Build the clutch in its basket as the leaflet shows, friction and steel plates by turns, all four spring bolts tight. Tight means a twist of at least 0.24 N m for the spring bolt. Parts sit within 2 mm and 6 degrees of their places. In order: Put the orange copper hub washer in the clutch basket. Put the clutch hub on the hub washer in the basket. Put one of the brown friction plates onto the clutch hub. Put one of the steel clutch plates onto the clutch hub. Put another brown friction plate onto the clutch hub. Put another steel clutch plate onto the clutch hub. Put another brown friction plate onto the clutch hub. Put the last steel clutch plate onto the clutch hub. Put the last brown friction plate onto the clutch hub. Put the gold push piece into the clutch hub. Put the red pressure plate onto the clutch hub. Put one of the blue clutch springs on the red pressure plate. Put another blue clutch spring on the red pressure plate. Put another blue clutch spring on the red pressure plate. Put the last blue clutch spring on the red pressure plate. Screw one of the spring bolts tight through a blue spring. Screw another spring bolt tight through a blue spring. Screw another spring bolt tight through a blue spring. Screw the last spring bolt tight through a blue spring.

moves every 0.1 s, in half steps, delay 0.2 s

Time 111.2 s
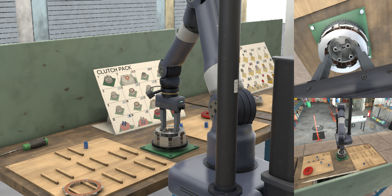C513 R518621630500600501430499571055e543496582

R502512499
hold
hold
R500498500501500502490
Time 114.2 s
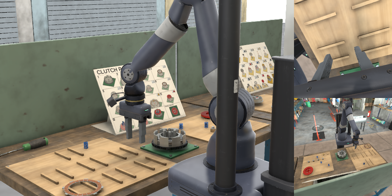C513 R485617587500600501430499571053e534493562

R435500414
R437500413
R435500414
R435504414
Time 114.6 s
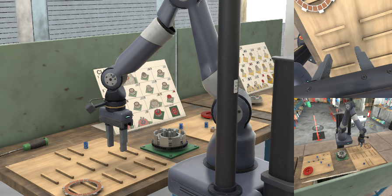C513 R470617568500600501430499571053e526495556

R436510415
R439522418
R446536426
R464542450
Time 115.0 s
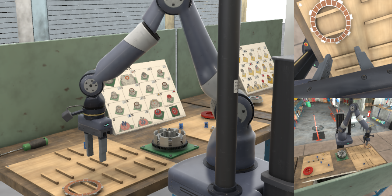C513 R456618549500600501430499571053e516500549

R483540477
R493524494
hold
hold
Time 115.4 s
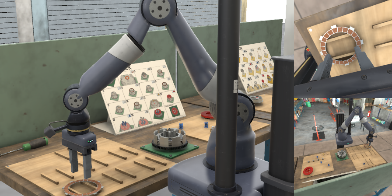C513 R447626538500600501430499571053e506507544

hold
hold
R508510499
R512520498
R509528496
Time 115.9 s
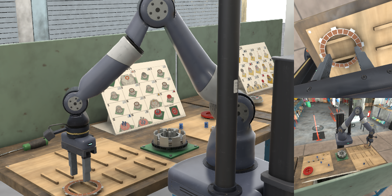C513 R447627538499600500430499571053e505507544

R504528499
R502524499
R503518501500500500513
R503510501
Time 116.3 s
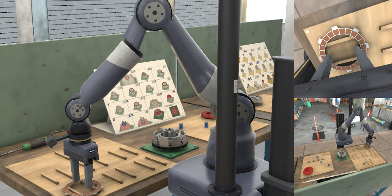C513 R448633537499600500430499571053e503509543

hold
hold
hold
hold
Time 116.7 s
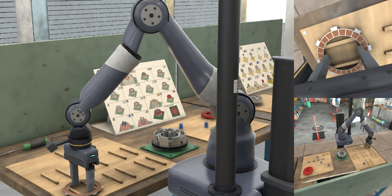C513 R448636537499600500430499571065e501511543

R503478501
R505454507
R517434521
R533428541
R547438561
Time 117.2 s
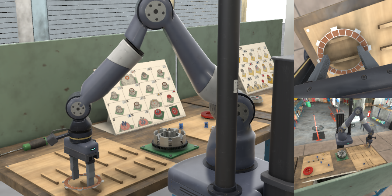C513 R449629538499600500430499571065e504508543

R557456577
R562476583
R565490586
R566496588
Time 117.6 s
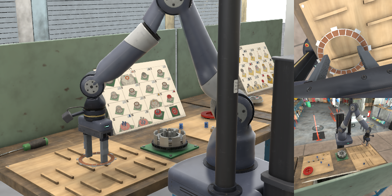C513 R459618552499600500430499571065e518499550

R565498586
R565500586
R565500586
R566500588
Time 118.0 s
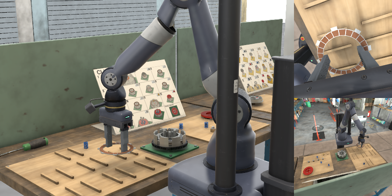C513 R474617571499600500430499571065e527495557

R566500588
R564500589
R564500589
R564500589
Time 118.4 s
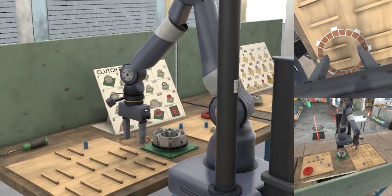C513 R489617592499600500430500571065e536493564

R564500589
R565500591
R564502589
R563504587
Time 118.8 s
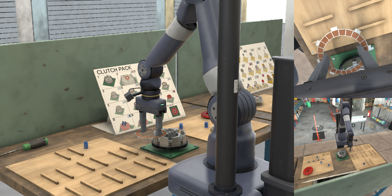C513 R502617608499600500430500571065e539493569

R559508582
R548512563
R532514544
R515510522
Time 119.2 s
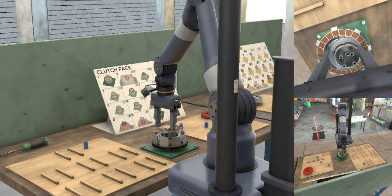C513 R515618626499600500430499572065e543495578

R505504507
hold
hold
R501510502
R501520502
